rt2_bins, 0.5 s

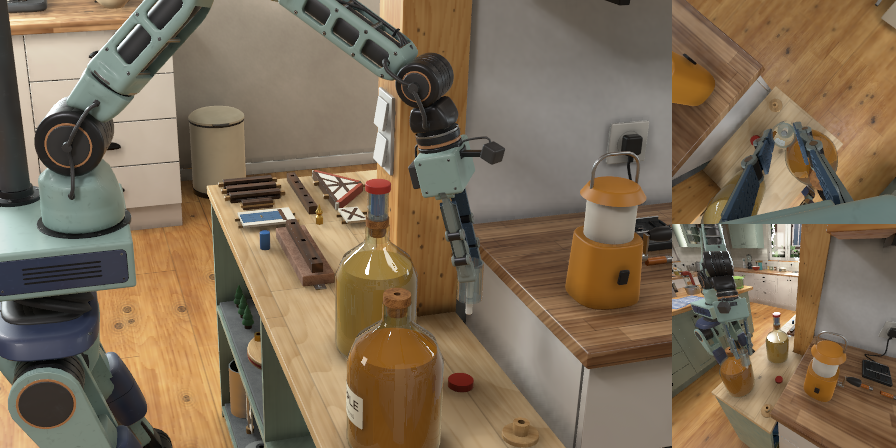R 576 -304 314, 23 -15 -96, -55 -83 0, 35. Base. Camera 38 -1557 946, 24 89 -39, 97 -26 0

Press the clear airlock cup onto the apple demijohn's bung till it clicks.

0 67 140 194 128 128 139 206 128 128 128
